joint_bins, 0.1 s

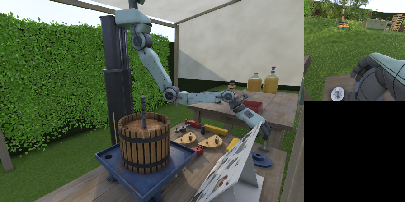R joints 11 26 72 -15 -55 63, 792 -156 116, 41 23 -88, 49 -87 0, 40, tips 19 26 149, 30 86 150, 8 85 150, -14 48 80. Torso joints 594. Base. Camera 412 -1020 519, -25 93 -26, 97 25 -3

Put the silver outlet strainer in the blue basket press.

126 131 119 125 134 132 90 128 128 128 128 128 128 128 128 128 128 128 128 128 128 128 128
